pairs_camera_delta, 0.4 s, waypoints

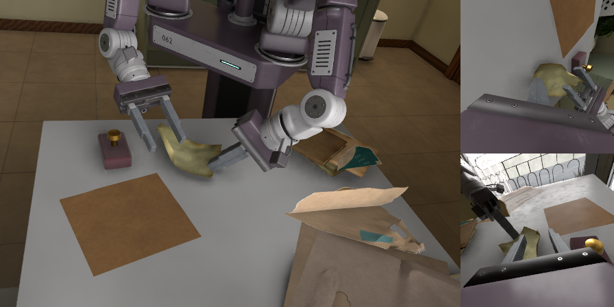R -132 -27 840, 46 84 -29, -83 29 -48, 56. L -31 21 860, -75 38 54, -60 -74 -30, 0. Camera 559, 16 -78 -61

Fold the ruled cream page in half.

R: position x=+1 y=-1 z=-1 | L: position x=+0 y=+2 z=+2 rotation rx=+0.1 ry=+0.3 rz=-0.3 grip=+1
